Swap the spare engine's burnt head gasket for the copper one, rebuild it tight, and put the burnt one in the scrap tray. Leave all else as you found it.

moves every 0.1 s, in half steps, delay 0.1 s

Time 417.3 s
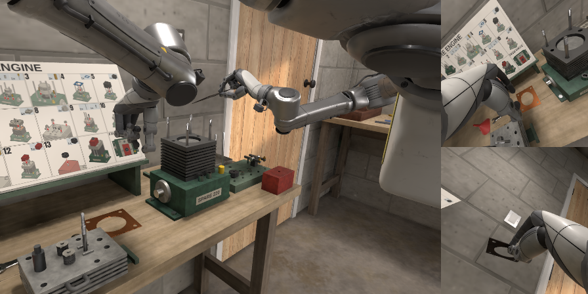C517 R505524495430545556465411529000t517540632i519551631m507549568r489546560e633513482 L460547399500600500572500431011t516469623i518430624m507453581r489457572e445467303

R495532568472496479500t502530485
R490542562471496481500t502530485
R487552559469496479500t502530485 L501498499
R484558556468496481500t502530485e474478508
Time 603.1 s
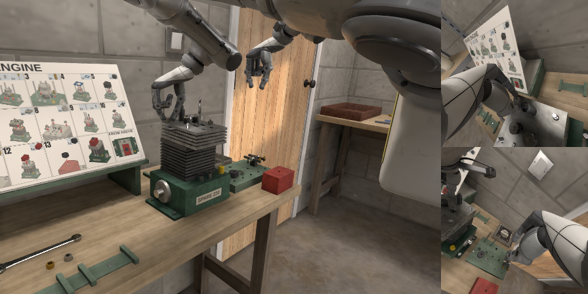C517 R531515480500600500428500569012t515531634i517570635m507547580r489543571e638452480 L467539450500600501600500508002t516463633i517437634m507453575r489456567e468465368

L503498494500502500500t500497499m500500497r500500497
L503498494500518500500t500495498i501504498m500500497r500499497
L502500496499554499500t500494498i501506497m500500497
L500500494499588499500t500494498i501508497m500499497r500499498e454494436
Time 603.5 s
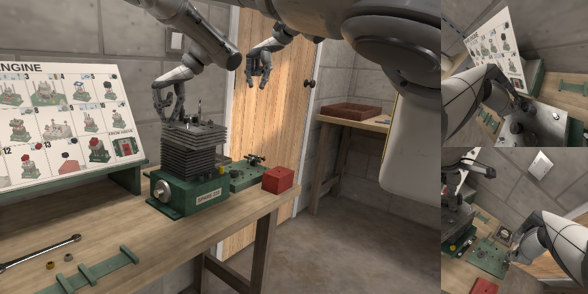C517 R531515480500600500428500569012t515531634i517570635m507547580r489543571e638452480 L467539450499600500600500505002t516463633i517436635m507453572r490456563e467464368

L500498494500604500500t500494498r500499498
L499498493501606499500t500493498m500499498e447502415
L499498493501606499500t500493498i501507498m500499499r499499499
L499498493501608499500t500493499i501508498r499499499e464504430
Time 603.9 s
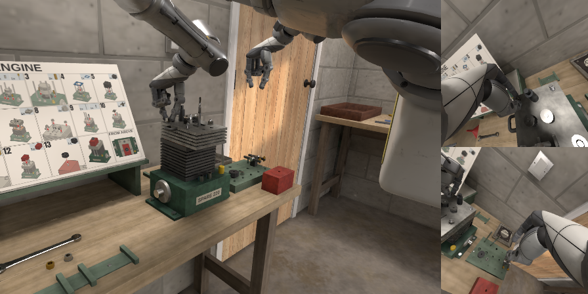C517 R531515480499600500428500569012t515531634i517570635m507547580r489543571e638452480 L467539451499600499580500440002t516463633i517438634m507452569r489455561e458463353

L497498494500606497500t500493498
L497500494500602497500t500493498i501509497e492476469
L497498494503588497500t500493498i502510497
L497498497503574497500t500494498
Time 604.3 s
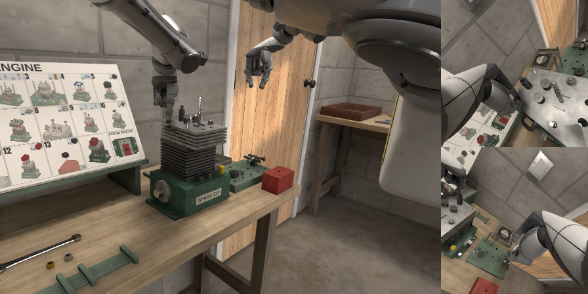C517 R531515480500600500428500569012t515531634i517570635m507547580r489543571e638452480 L467539450499600498517498401000t517461633i517438634m507452568r489454560e453461342

L500496497503562497500t500497499i501505498
L502496496501534499500t500499500i500501500
L500498497501502499500t500500499i499499500
L500498497500468500500t500500499i500499500e503492503
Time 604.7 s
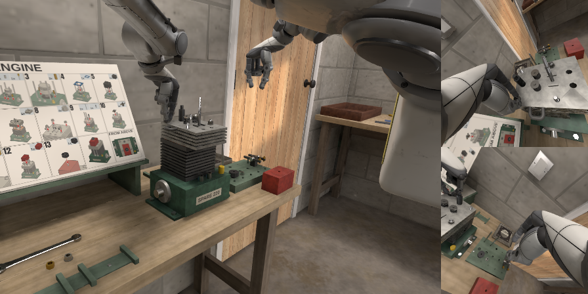C517 R531515480500600500428500569012t515531634i517570635m507547580r489543571e638452480 L467539450500600500475500403000t517461633i518439634m507452568r489454560e453460342

L502498496500444500500i500499500e495512494
L502498496500432500500t500499500e485550493
L500500497500418500500i500501499
L500500497501402501500
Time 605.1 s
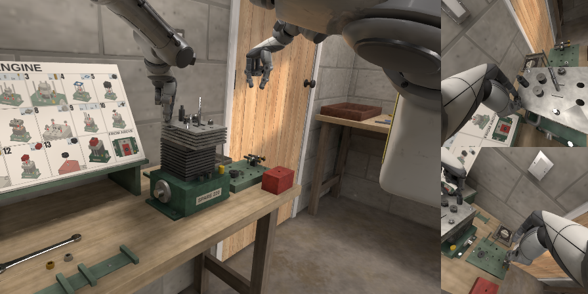C517 R532515480500600500428500569012t515531634i517570635m507547580r489543571e638452480 L467539450500600499509499400003t517463632i517436635m507452568r489454560e452462341

L501500499501396501500i500503499
L503500500501394501500e532506569
L501500499499394501500t501497499i500504499
L501498499499394501500
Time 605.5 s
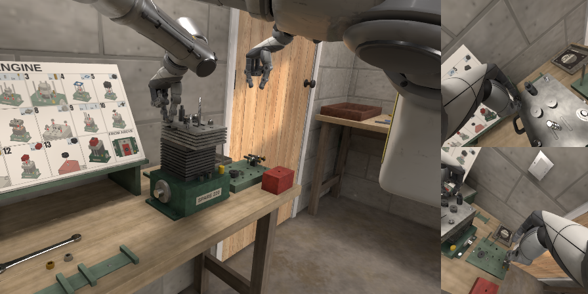C517 R531515480500600500428500569012t515531634i517570635m507547580r489543571e638452480 L467539450501600501573500432004t516464633i517436634m507452568r489454560e455467349

L503498497499396501500t501496499i500503499e558500588
L502498496497404503500t500501501i500498501m500501512r501503511e563494584
L502498496496442501500t500497500i500501500m500501511r501503510
Lt500493498i501506498m500500504r500501504
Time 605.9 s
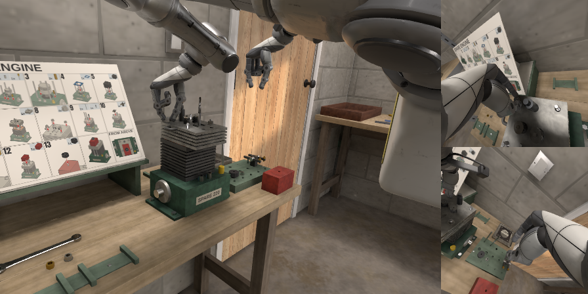C517 R531515480500600500428500569012t515531634i517570635m507547580r489543571e638452480 L467539450501600502600499500004t516464633i517437634m507453571r489455563e465466366

L500498494499496501500t500491497i501509497m500500497r500500497
L502498496499496501500t500493498i501507498
L502498496499500501500t500495499i501504499m500500497r500500497
L503498497500512500500t500495499m500500497r500499497
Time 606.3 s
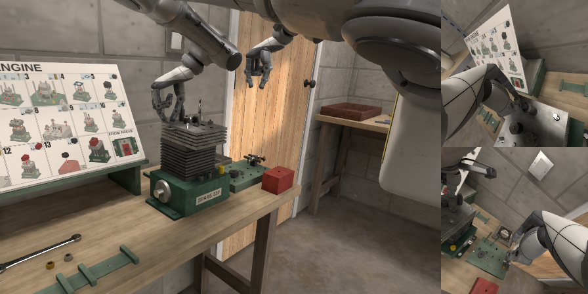C517 R531515480500600500428500569012t515531634i517570635m507547580r489543571e638452480 L467539450500600500600500510002t516463633i517438634m507453575r489457566e468466369

L500498497500548500500t500494499i500505499m500500497r500499497
L499498496500584500500t500494499m500500497e455492438
L500498494501602499500t500494499i501507498m500500497r500499498
L500498494500604497500t500493498i501508498m500499497e450502421
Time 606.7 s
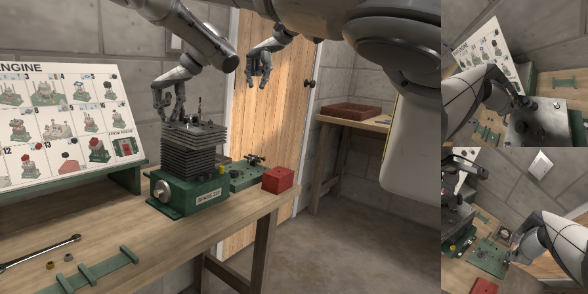C517 R531515480499600500428500569012t515531634i517570635m507547580r489543571e638452480 L467539450499600500597501478001t516463634i517437635m507453571r489456563e463465362

L499500496500606497500t500492497i501509497r500499499e455502421
L499500496501606499500t500492498r500498499
L500498494501606499500t501490497i502510496e473496440
L500500494503604497500t500490498i502510497
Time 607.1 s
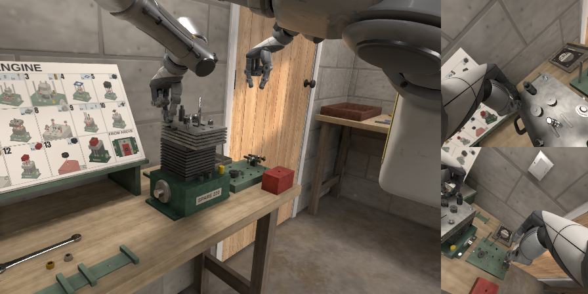C517 R531515480500600500428500569012t515531634i517570635m507547580r489543571e638452480 L467539450499600499555499416001t517462634i517438635m507452568r489454561e454465346

L499498496503592497500t500493498i502510497e502468487
L499498496503578497500t500493498
L499496499501566499500t500495498i501506498e501508507
L501496499501538499500t500499499i500502499
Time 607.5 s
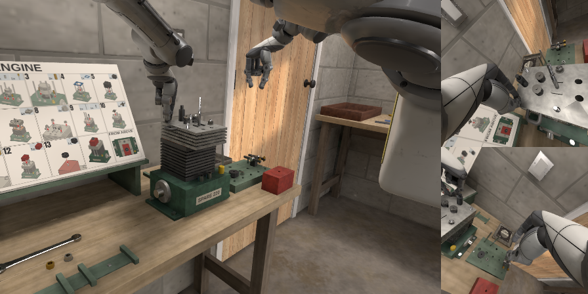C517 R531515480500600500428500569012t515531634i517570635m507547580r489543571e638452480 L467539450499600499491499400000t517458633i518440634m507452568r489453560e453459342

L500498497500504497500t500501500i500499500
L499498496499468499500
L502498496500444500500i500499500e501494499
L504498496500430500500t500501500
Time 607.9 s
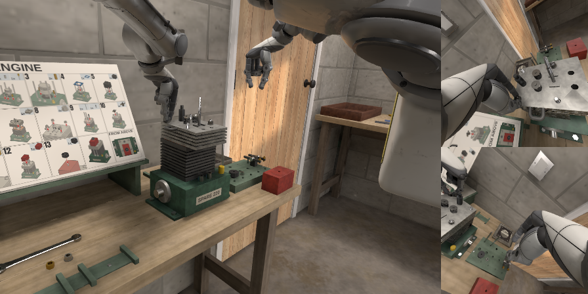C517 R531515480500600500428500569012t515531634i517570635m507547580r489543571e638452480 L466539450500600499484499401000t517460633i518438635m507452568r489453560e453460342

L502500496501414501500t500502500i500498500
L499500499501402501500
L500500500501396501500t500501500i500500499
L503498500501394501500i499501499e532506569
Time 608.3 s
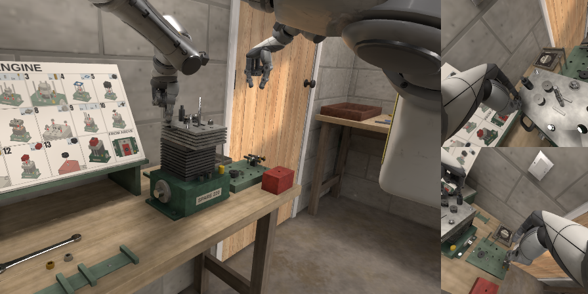C517 R531515480500600500428500569012t515531634i517570635m507547580r489543571e638452480 L467539450500600499542499409003t516463633i518435635m507452568r489453560e453463344

L503498500500394503500t500501500m500500502r500501502
L501498499500394503500e553502588
L503500497499394501500
L503498497497402503500
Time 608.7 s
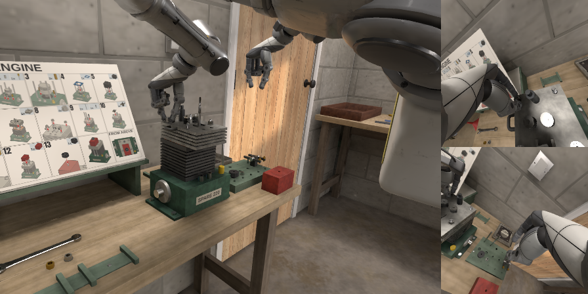C517 R531515480500600500428500569012t515531634i517570635m507547580r489543571e638452480 L467539450501600501593499464005t516465634i517435634m507452569r489454562e461463358

L502498496497438503500t500498499
L502498496499476501500t500499500e521500525
hold
hold
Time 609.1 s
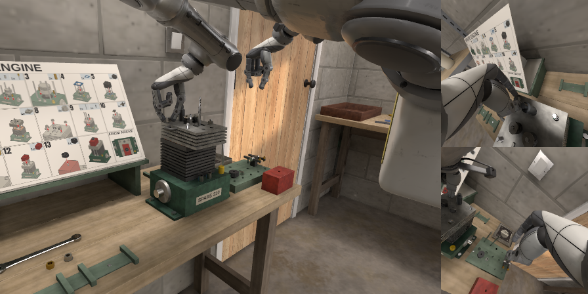C517 R531515480500600500428500569012t515531634i517570635m507547580r489543571e638452480 L467539450500600501599500510004t516464633i517435634m507452570r489454562e468465368

Lt500499500
hold
L501498499500502500500i500499501m499501510r500503509
L500498497500506500500t500497500i500501501
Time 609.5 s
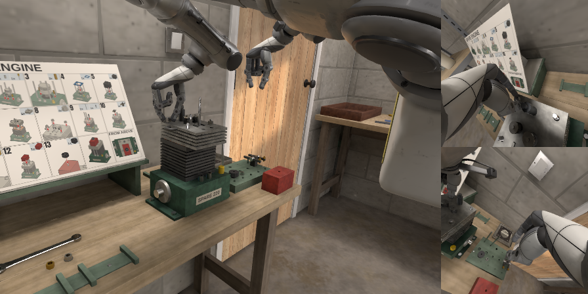C517 R531515480500600500428500569012t515531634i517570635m507547580r489543571e638452480 L467539450500600500599500511004t516464634i517435634m507452570r489454562e468464369

L500498497500504500500t500497501
L500498494500498500500t500502500i500504500
Lt500499500i500501500
L500500497500502500500t501494498i501504498m500500499r500499499
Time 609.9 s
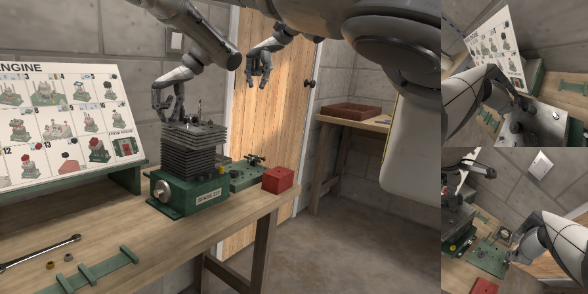C517 R531515480500600500428500569012t515531634i517570635m507547580r489543571e638452480 L467539450500600500600500509003t516463635i517435636m507453580r489457571e468464369

L500500497500528500500t501489497i501509497m500500496r500500497
L500498497500566500500t501489497i502510497r500500497
L499498496500594500500t500491497m500500497r500500497e450494429
L499498496501604499500t501491497m500500497r500500497
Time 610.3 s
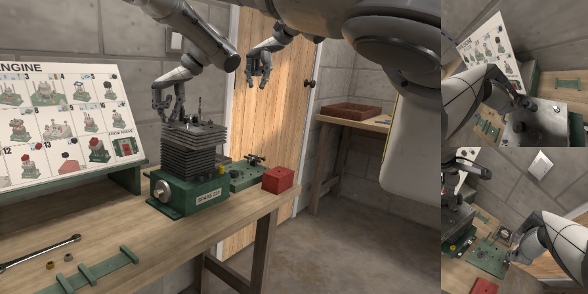C517 R531515480499600500428500569012t515531634i517570635m507547580r489543571e638452480 L467539450500600500599500487000t517460634i517438635m507453576r489457569e465464364

L499498496501606499500t501491497m500500497r500500497e451502419
L500498497501606499500t501491497m500500497r500500497
L502498496501606499500t501490497m500500497r500499497
L499498496501606499500t501490497m500500497r500499497e480492453
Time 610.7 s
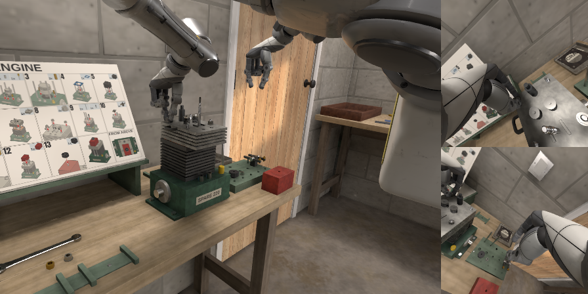C517 R531515480500600500428500569012t515531634i517570635m507547580r489543571e638452480 L467539450499600499563500422000t517460634i518439635m507453573r489457565e455463348

L499500496502598496500t500492498m500500497e498468477
L499498496502584496500t500493498m500499497r500499498
L499498499501572499500t500493498i501508497
L499498499503554500500t500494498i500507498m500499500r500499500
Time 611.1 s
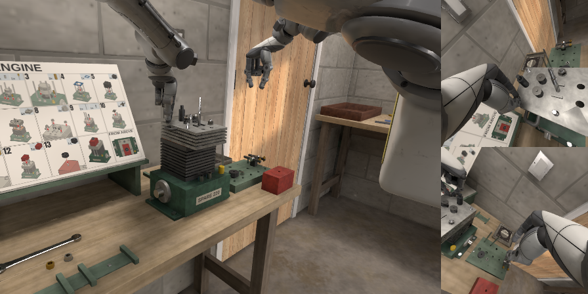C517 R531515480500600500428500569012t515531634i517570635m507547580r489543571e638452480 L467539450500600499498499400000t517457633i518439635m507452569r489455561e454458342

Lt500499499i500502499m500500502r500501504
L497498497501490499500t499505500i499495500m500501508r500503507
L497500497499458499500t499507501i499493501m500501510r500503508e501496501
L503500497499440499500t499507501m500501508r500500506e490526493
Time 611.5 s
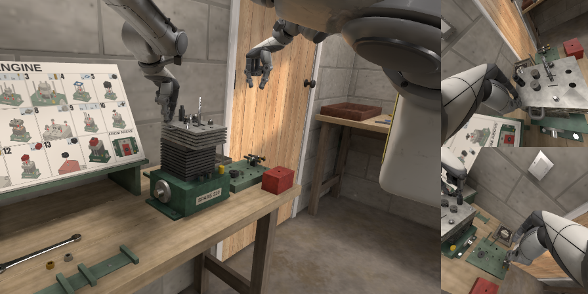C517 R531515480500600500428500569012t515531634i517570635m507547580r489543571e638452480 L467539450500600500479500402000t517461633i518438634m507452571r489456565e454458342

L503500497500428500500m500501504e485552493
L500500497501412501500t500501500m500500502
L500500497501400501500
L501500499501394501500
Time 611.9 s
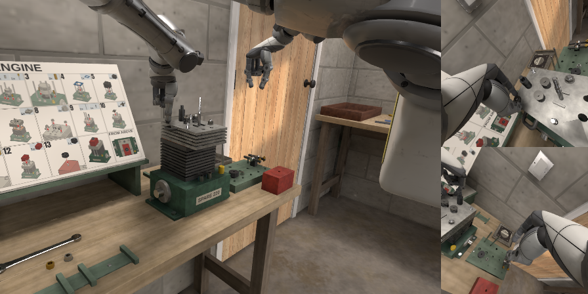C517 R531515480500600500428500569012t515531634i517570635m507547580r489543571e638452480 L467539450501600499530499405008t516467634i517432636m507453580r489457571e452465342

L503498500500394503500e536506576
L503498500499394501500
L501498499499394501500e554502589
L502500496497394503500e564496591
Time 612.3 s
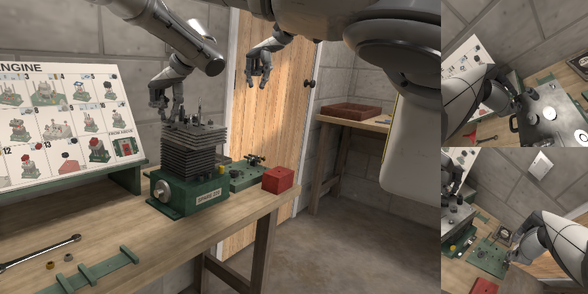C517 R531515480500600500428500569012t515531634i517570635m507547580r489543571e638452480 L467539450501600501588499452008t516467634i516432636m507453580r489457571e458467355

L502498496497412503500t500497500i500504500
L503498497t501495500i501506500
Li500501500
L500500494499496501500t501496500
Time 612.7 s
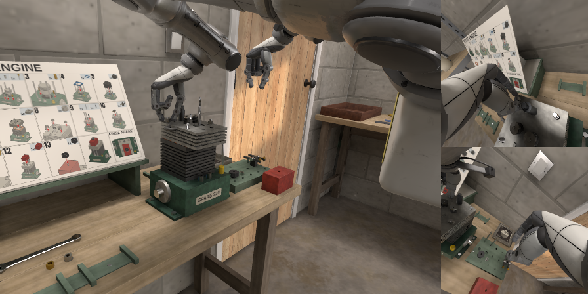C517 R532515480500600500428500569012t515531634i517570635m507547580r489543571e638452480 L467539450500600501600500508005t516464634i516433636m507453580r489457571e467467368

Lt500497499i501506498
L503500497500502500500t501494498i502511497m500500497r500500498
L501500499500522500500t501491496i502513496r500500497
L500498497499560499500t500492497m500500496r500500497e471488461
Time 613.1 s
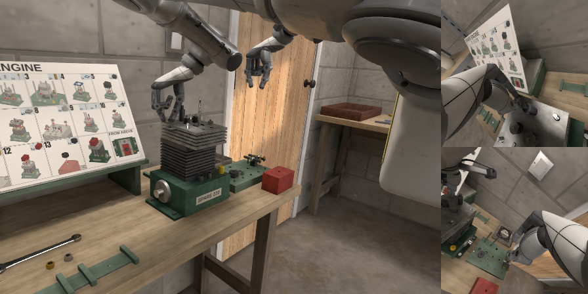C517 R531515480500600500428500569012t515531634i517570635m507547580r489543571e638452480 L467539450500600500600500509000t517460634i517438635m507453579r489456571e467467368

L499498496500590500500t500493498m500500497r500500497
L500498494500602500500t500493498m500500497r500500497
L500498494501604499500t500492498m500500497r500500497e450502418
L500498494501606499500t500492497m500500497r500499497
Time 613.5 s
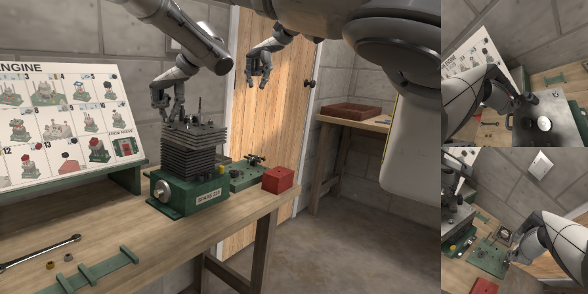C517 R531515480500600500428500569012t515531634i517570635m507547580r489543571e638452480 L467539450499600499589500455000t517460633i518440635m507453575r489456566e459465357

L500498494501606499500t500492497m500500497r500499497e465500428
L499498496502606496500t500493498m500500497r500499497
L499498496502600496500t500494498m500500497e494472470
L499500496503588497500t500494498m500499497r500499498
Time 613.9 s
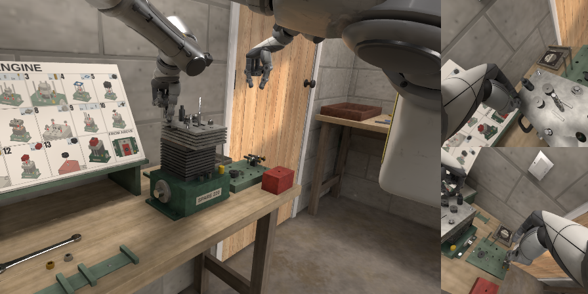C517 R531515480500600500428500569012t515531634i517570635m507547580r489543571e638452480 L467539450499600498532499405000t517458633i517440635m507453571r489455562e453464343

L497498497501576499500t500494498
L499498499501558499500t500496499i501506498
Lt500499500i500501500m500501501r500501501
L500498497501492499500t500501500i500498500m500501502e500504503
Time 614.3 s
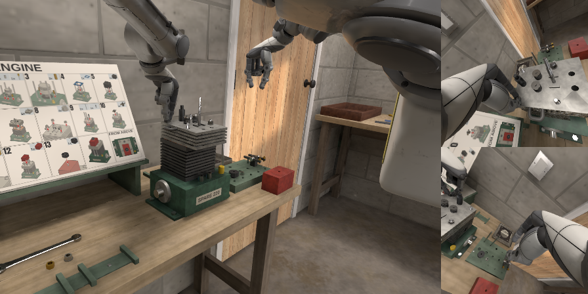C517 R532515480499600500428500569012t515531634i517570635m507547580r489543571e638452480 L467539450499600500477499403000t517459633i518440634m507452568r489454560e453460342

L500500494500458500500e501492499
L502500496500438500500t500500499i500499500r500500501e497506497
L503500497500426500500t500501500i500498500m500500501
L501500499500412500500t499503500i499497500r500500501
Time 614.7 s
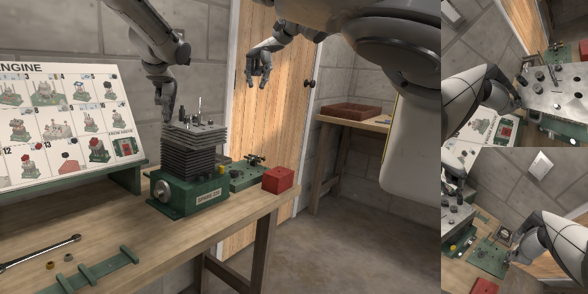C517 R531515480500600500428500569012t515531634i517570635m507547580r489543571e638452480 L467539450500600499500499400000t517461633i517437635m507453570r489455562e453460341

L501500499501400501500m500500501
L501500499501396501500m500500501r500500501e524510557
L501498499501394501500m500500502r500501502
L501498499500394503500t500501500i500499500m500501503r500501504e547500585
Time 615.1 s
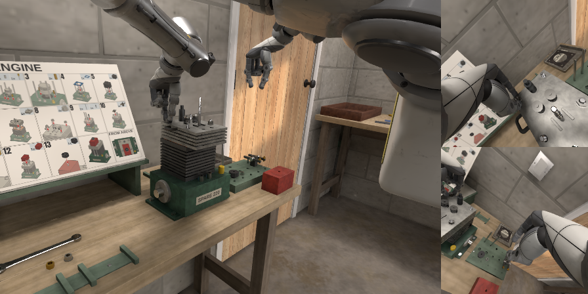C517 R531515480500600500428500569012t515531634i517570635m507547580r489543571e638452480 L467539450501600500563499423004t516463633i517435635m507453571r489455563e455463348

L501498499499394501500m500500502
L501498499499394501500t500501500m500500502e561510591
L503498497497412503500t500503501i500500501m499500507r500500505
L503498497497454503500i500502501m499500506
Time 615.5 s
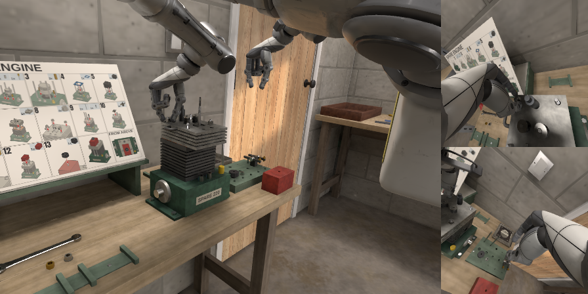C517 R531515480500600500428500569012t515531634i517570635m507547580r489543571e638452480 L467539450501600501599499489006t516465633i517434635m507453574r489456567e464464364

L502498496i500503501
L500500494499498501500i501506500
L502500496500498500500i501507500
L503500497499502499500i501507499
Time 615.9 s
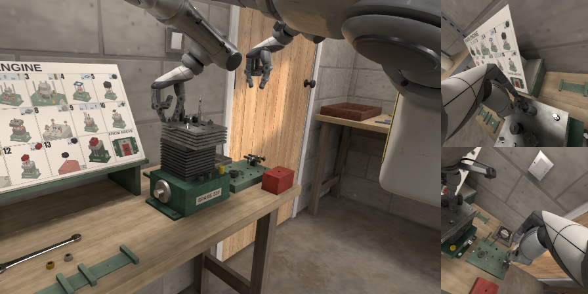C517 R531515480500600500428500569012t515531634i517570635m507547580r489543571e638452480 L467539450500600501600500509007t516468634i517437636m506453580r489456571e468465369

L501500499499520499500t500496499
L500500497500558500500t501490498i501508497m500500498r500500498
L500500497500590500500t501487497i502512495m500500496r500500497e454494436
L503500494501604499500t501490498r500500497
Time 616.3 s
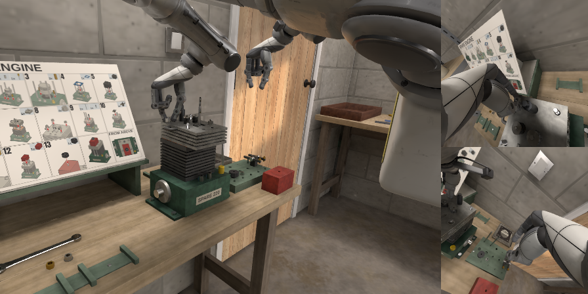C517 R531515480500600500428500569012t515531634i517570635m507547580r489543571e638452480 L467539450500600500600500491001t516464633i518441636m506453580r489456571e465464365

L503500494501606499500t500493498i502511496m500500497r500500497e450500418
L502500496501606499500t500494498m500500497r500500497
L502500496500606497500t500493498m500500497r500500497e466500433
L502500493500606497500t500493498m500500497r500499497
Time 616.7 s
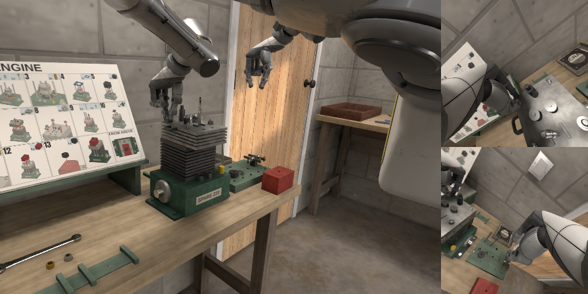C517 R531515480500600500428500569012t515531634i517570635m507547580r489543571e638452480 L467539450499600499566500425000t517460633i518442635m507453575r489456566e456463349

L502500493501602499500t500493498m500500497r500499497e494476473
L500502494503586497500t500494498m500500497r500499497
L496500496503572497500t500495498m500500497
L497500497501560499500t500493498i502512496m500499497r500499498
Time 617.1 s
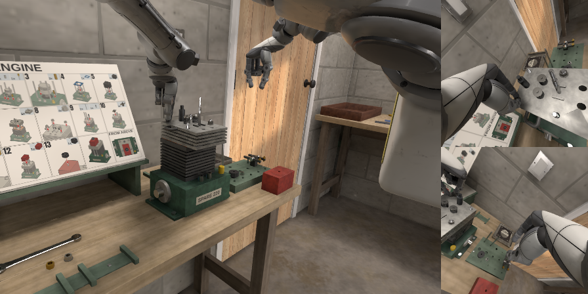C517 R531515480500600500428500569012t515531634i517570635m507547580r489543571e638452480 L467539450499600499500499400000t517459633i518441636m507453571r489455562e454458342

L499500496501536499500t500494499
Lt500493498r500499499
Lt500493498i501512496
Lt500493498
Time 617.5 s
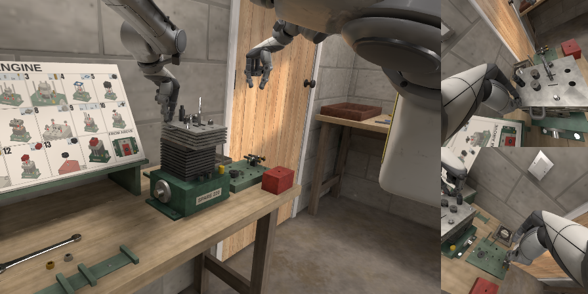C517 R531515480500600500428500569012t515531634i517570635m507547580r489543571e638452480 L467539450500600501472501404000t517460633i518442636m507452568r489454560e453460342

Lt500493498i502513495
hold
Lt500495498i501509497
L499500496500494500500t500498500i500502500
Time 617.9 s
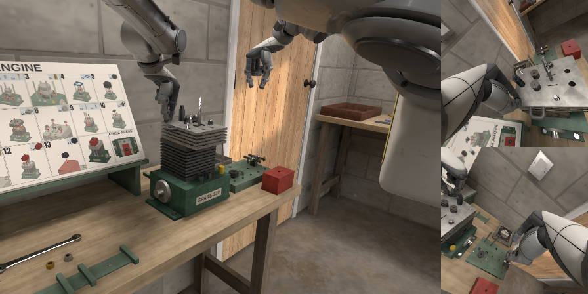C517 R531515480500600500428500569012t515531634i517570635m507547580r489543571e638452480 L467539450500600500472500404000t517460633i518442636m507452568r489454560e453460343

L499500496499484501500t500500499i500499500m500500501r500500501
L499500496499462501500t500501500i500499500e504488502
L502502496500442500500t500501500i500499499e492518491
L502502496500430500500t500502500e483552491
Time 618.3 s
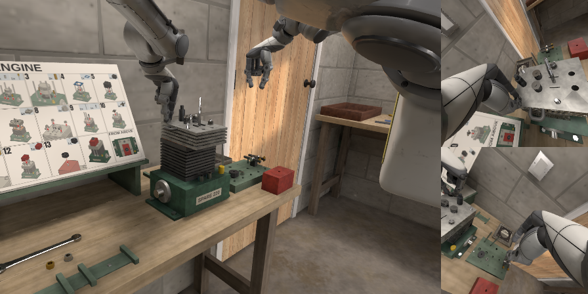C517 R531515480500600500428500569012t515531634i517570635m507547580r489543571e638452480 L467539450500600499486499401000t517461633i517439636m507452569r489454561e454457343

L499502496500414500500t499504500i499497499
L497502497503402500500t499506500i499492499m500501504r500502504
L500500497501396501500t499505501i499492500m500501507r500502507
L504500499501394501500m500501508r500502507e535508575
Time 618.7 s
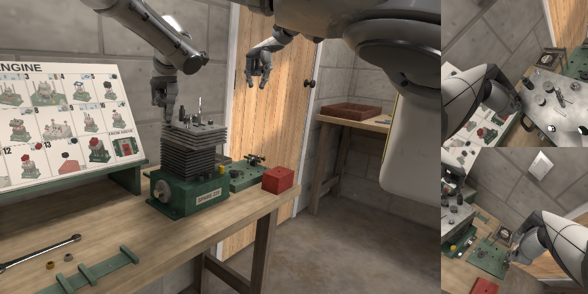C517 R531515480500600500428500569012t515531634i517570635m507547580r489543571e638452480 L466539450501600499544499410005t516465633i517436635m507452570r489454562e452465343

L503498500500394503500t500501501i500499500m500500506r500501505
L503498500499394501500i500501500m500500504e554504592
L501500499499394501500i500502500r500500502e561500591
L501498499497404503500t500497500e564498585
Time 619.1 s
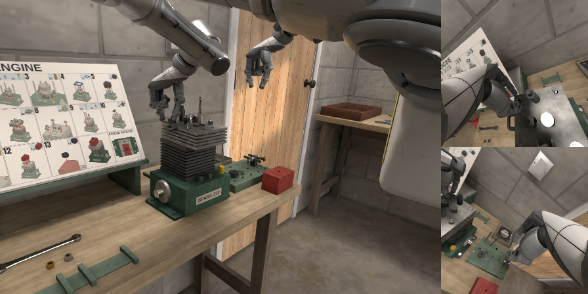C517 R531515480500600500428500569012t515531634i517570635m507547580r489543571e638452480 L467539450501600501594499466010t515468634i516431635m507453579r489457570e460466358

L501498499497444503500t501495500i501505500
Lt501495500i501505500
L500500494500496503500t501495500i500501500
Lt501496500
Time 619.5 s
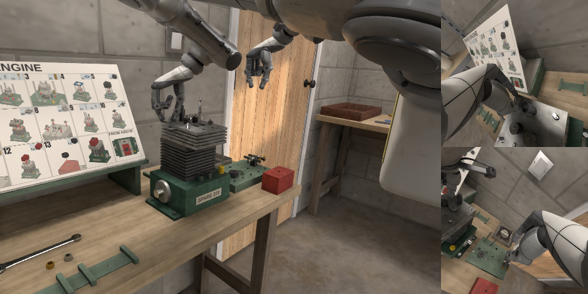C517 R531515480500600500428500569012t515531634i517570635m507547580r489543571e638452480 L467539450501600500600499509005t516464634i517433636m507453580r489457571e468466368

L502500496500500500500t501496500
L500500497500514500500t500498499i500505499
L499500499500552500500t500494498i501510498m500500498r500500498
L497500497500586500500t501491496i502513496m500500496r500500497e455492438
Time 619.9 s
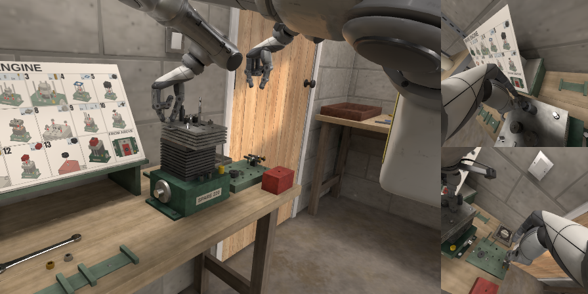C517 R532515480499600500428500569012t515531634i517570635m507547580r489543571e638452480 L467539450500600500600500506000t517460634i517434636m507453580r489457571e467466368

L499500496500602500500t501491497r500500497
L500498494501606499500t500491497m500500497r500500497e450502421
L500498494501606499500t500491497i501507498m500500497r500500497
L499498496501606499500t500491497m500500497r500500497e464502430
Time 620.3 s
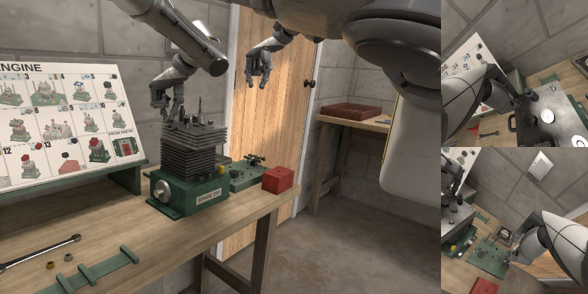C517 R531515480499600500428500569012t515531634i517570635m507547580r489543571e638452480 L467539450499600499581500441000t517458633i518440634m507453576r489456567e458464354

L500498497500606497500t500492498m500500497r500499497
L500500497502602496500t500492498i501508497m500500497r500499497e490480466
L499500496503590497500t500492498i501509497m500500497r500499497e503468489
L497500497503576497500t500492498m500500497
